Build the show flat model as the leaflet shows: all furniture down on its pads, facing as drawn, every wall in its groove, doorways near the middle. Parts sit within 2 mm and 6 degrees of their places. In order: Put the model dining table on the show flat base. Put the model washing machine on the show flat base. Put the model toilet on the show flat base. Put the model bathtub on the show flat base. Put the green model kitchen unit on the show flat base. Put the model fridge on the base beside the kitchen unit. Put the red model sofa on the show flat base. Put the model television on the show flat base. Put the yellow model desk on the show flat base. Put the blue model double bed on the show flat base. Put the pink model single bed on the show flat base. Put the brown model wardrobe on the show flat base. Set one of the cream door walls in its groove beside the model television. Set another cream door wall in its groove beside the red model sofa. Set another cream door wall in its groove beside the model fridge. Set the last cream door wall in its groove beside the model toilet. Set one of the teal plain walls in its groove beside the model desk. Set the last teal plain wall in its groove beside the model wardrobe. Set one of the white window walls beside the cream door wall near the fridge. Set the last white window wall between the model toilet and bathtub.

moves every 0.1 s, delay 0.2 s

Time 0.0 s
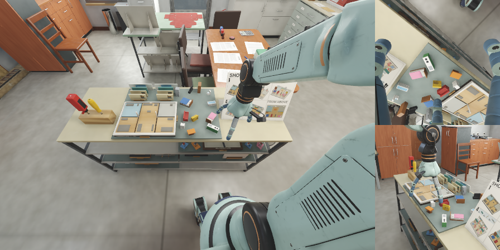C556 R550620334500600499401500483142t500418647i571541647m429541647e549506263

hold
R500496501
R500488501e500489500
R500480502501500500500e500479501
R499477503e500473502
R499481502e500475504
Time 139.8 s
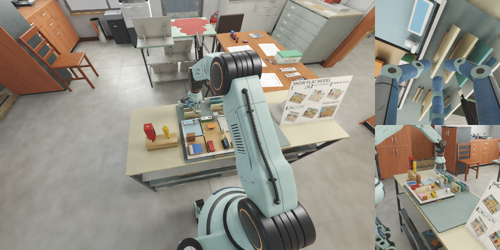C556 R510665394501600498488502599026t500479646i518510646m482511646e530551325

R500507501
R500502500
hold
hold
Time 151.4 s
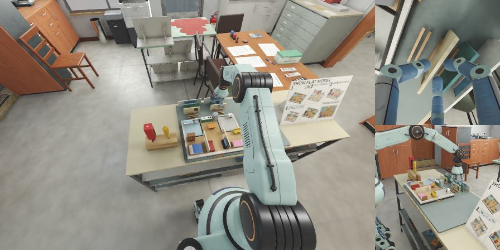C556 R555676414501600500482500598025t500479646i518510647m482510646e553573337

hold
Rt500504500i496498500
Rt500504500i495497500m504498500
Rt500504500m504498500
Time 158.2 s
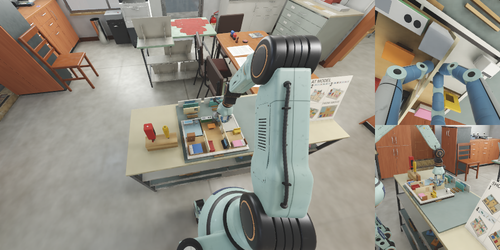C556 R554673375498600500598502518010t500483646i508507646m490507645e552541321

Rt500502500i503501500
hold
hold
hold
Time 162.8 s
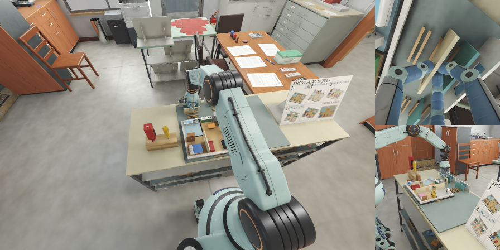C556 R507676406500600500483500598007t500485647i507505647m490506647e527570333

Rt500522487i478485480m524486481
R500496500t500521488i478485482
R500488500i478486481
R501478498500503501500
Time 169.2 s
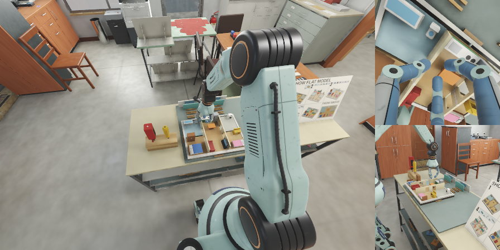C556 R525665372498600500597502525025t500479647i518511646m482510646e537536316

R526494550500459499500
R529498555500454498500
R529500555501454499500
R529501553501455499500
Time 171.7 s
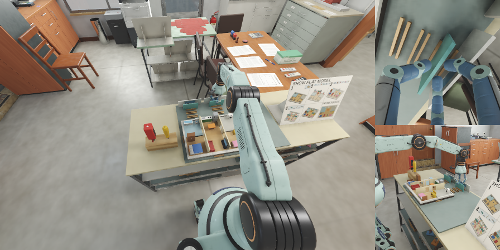C556 R553676423501600500483500599021t500482646i516510646m484509646e551589340

Rt500504500i496497500m504498500
Rt500505500i496498500m504498500
Rt500499500i496497500m504497500
Rt500499500i495497500m500499500
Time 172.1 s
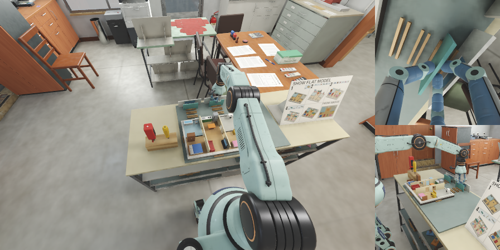C556 R553676423501600500483500599011t500487647i512507647m488507647e551589340

Ri495496500m499500500
Ri495496500
Rt500505498i495496497m505497498
Rt500513493i486491489m516491491
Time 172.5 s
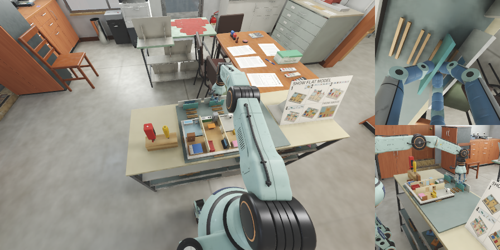C556 R553676423501600500483500599009t500486647i508506648m489506647e551589340

Rt500521488i478486481m524486483
Rt500522487i478485480m524486481
R500498500t500520488i477485480m522486482
R500492500
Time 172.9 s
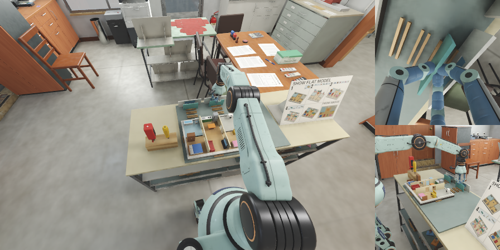C556 R553676423501600500483500599001t500488646i505504645m494504645e551589340

R500484500m521487483
R501472498
R502462493
R505455483
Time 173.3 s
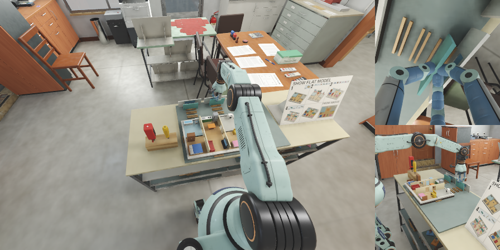C556 R553671423501600500483500599001t500488646i504504645m494504644e551587339

R508455473
R512461461
R514472450498499499500
R517484443
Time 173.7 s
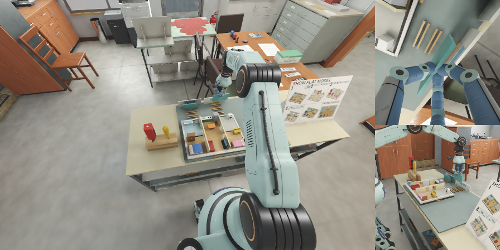C556 R556653415501600501483500599001t500488646i504504645m494504644e552564334

R518494440498500500500
R518501439
R518507441498500499500
R517516445498500499500i478485481
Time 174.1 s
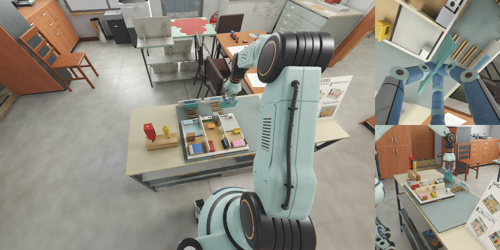C556 R563647390501600499482501598001t500488646i504504645m494504644e555538319

R514525453
R510533466498500500500
R507536479
R503531491
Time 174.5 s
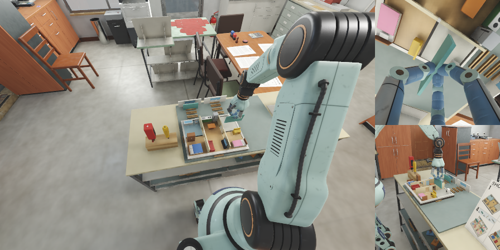C556 R570655368501600498482502598001t500488646i504504645m494504644e558528310

R501521498
R500511499
R500503500
hold
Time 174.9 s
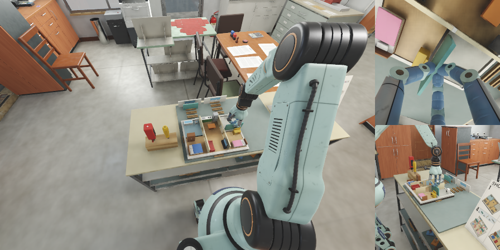C556 R571667364501600497482503598001t500488646i504504645m494504644e560533314

R500500500
hold
R499502499
R497503498
R496503497500500501500
R496503497
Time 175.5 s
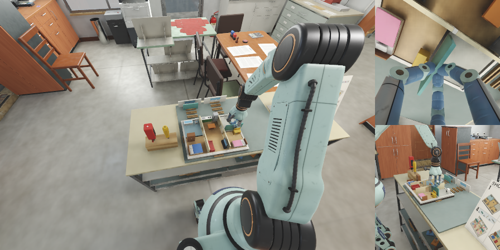C556 R570668363502600497482503598001t500488646i504504645m494504644e560534315

R497504497
R498504499
R499504500
R500504500
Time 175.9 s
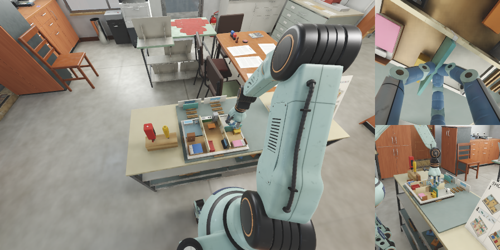C556 R569669362501600497482503598001t500488646i504504645m494504644e559534315

R500505500
R500505500
R500505500500500499500
R500505500
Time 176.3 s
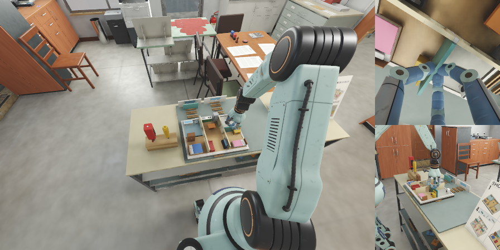C556 R569671362501600497482503598001t500488646i504504645m494504644e559535316

R500504500
hold
hold
R500500500
hold
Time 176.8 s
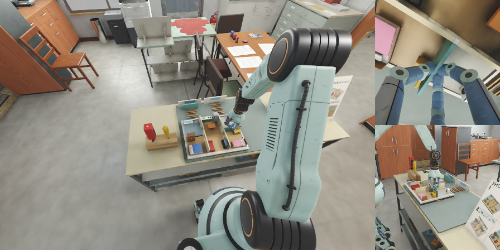C556 R569672362502600497482503598001t500488646i504504645m494504644e559536317

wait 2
Rt500514493i484489488m516490489
R500501500t500504498i495497497m505497497
Rt500499500i501501500m499501500
Rt500497500i504502500m496502500
Rt500495500i506503500m494502500
R500501500t500491500i512505500m491504501
Rm492504501
Rt500497500i508503501m494503501
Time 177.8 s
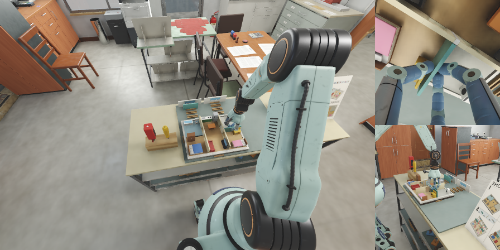C556 R569673362502600497482503598008t500484646i508506646m491506645e559536317

Ri503501501
hold
hold
Rm499500501
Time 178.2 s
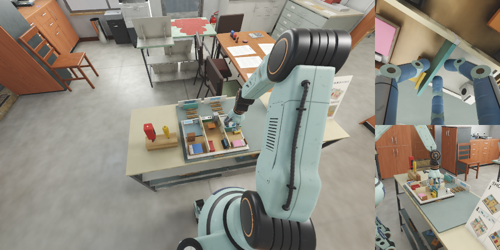C556 R569673362502600497482503598025t500478646i518510646m483510646e559536317

R500498500
R499492500
R497485502
R491479508
R482477516
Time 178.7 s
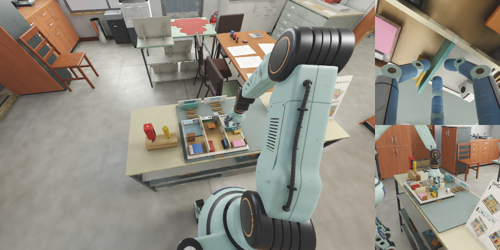C556 R569671362502600497482503598026t500479646i518510647m481510647e559535316

R470480526
R460485534
R455491539501501501500
R453495541
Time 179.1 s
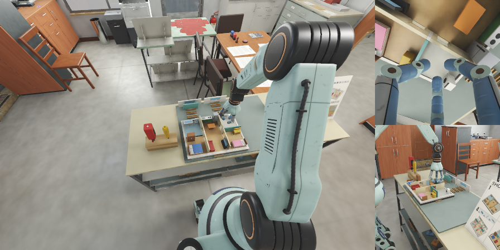C556 R559661371502600497482503598026t500479646i518510647m481510647e554533315

R453498541501500501500
R454500540
R454500540501500501500
R454501540
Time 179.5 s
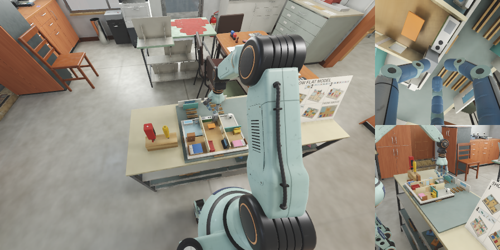C556 R541660386501600497483503598026t500479646i518510647m481510647e545540321

R454504540502500501500
R456508538
R464512533
R473516525501500501500
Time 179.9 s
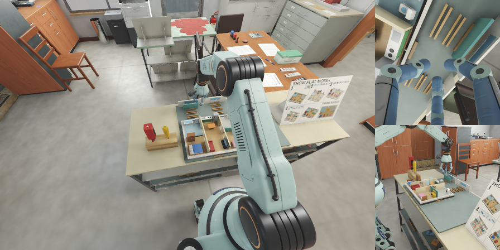C556 R518661406501600498483502599026t500479646i518510647m481510647e535556329

R484518514
R493516507
R499508503
hold
